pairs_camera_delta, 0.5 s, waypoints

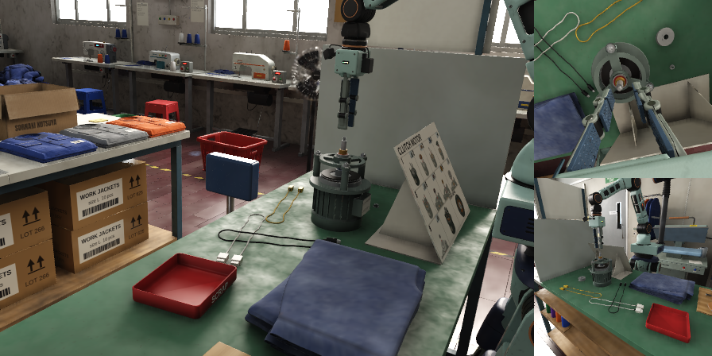R 213 -156 1257, -5 95 32, 52 -24 82, 34. Base. Camera 520, 5 -95 -31

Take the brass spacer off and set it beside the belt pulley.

position x=-2 y=+17 z=-2 rotation rx=-0.5 ry=+0.0 rz=-0.2 | base forward=+0 left=+0 turn_left=+0.0
